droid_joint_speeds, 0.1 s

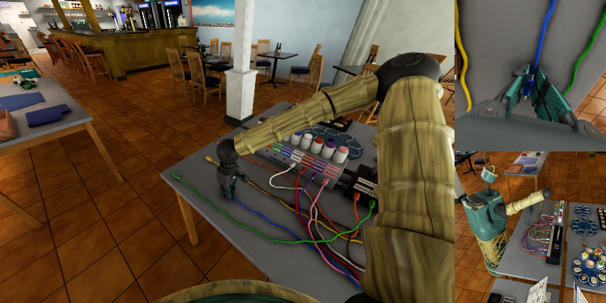R joints 121 38 48 127 -81 -59 42, 572 -124 838, 0 1 -100, -58 82 1, 16. Torso joints 565. Base. Camera 134 -20 1425, 76 -17 -62, -22 -97 0

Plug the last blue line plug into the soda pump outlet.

[0.11, 0.05, 0.02, 0.02, 0.11, -0.06, -0.08, 1.00, 0.002, 0.000, 0.000, 0.00]
